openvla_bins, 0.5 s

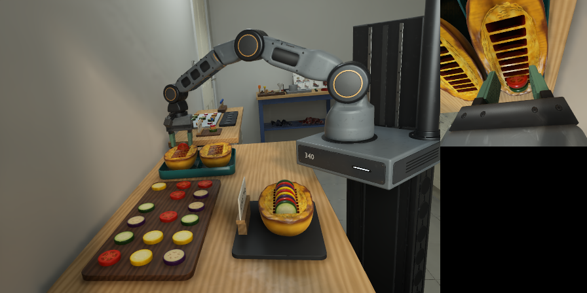R -146 -16 1243, 9 97 23, -99 7 10, 55. Base. Camera 1253, -10 -96 -27

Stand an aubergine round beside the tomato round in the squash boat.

150 137 35 65 132 133 158 128 128 128
